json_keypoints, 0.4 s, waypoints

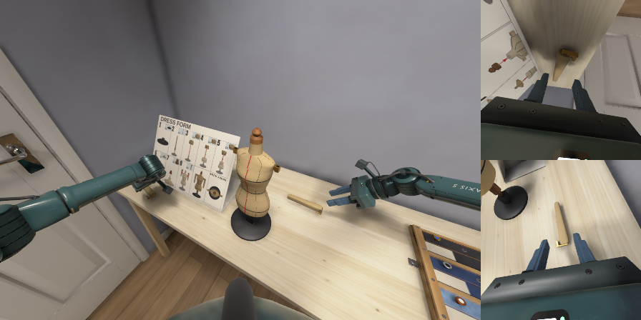R 511 -333 87, 33 62 -72, 85 -53 -6, 47. L 603 379 67, 39 50 -77, -78 63 1, 46. Base. Camera 116 -1 558, 80 0 -60, -1 -100 0
{"right": {"points": [471.8, -407.2, 172.9, 483.2, -315.7, 89.2, 539.8, -351.0, 85.0]}, "left": {"points": [555.4, 318.7, 159.3, 576.9, 399.9, 67.5, 628.5, 358.1, 66.6]}, "base": [0.0, 0.0, 0.000]}

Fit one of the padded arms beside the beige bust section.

{"right": {"points": [471.8, -412.6, 144.2, 478.9, -321.0, 60.1, 538.5, -351.3, 58.7]}, "left": {"points": [555.4, 318.6, 159.3, 576.9, 399.9, 67.5, 628.5, 358.1, 66.6]}, "base": [0.1, 0.1, 0.000]}
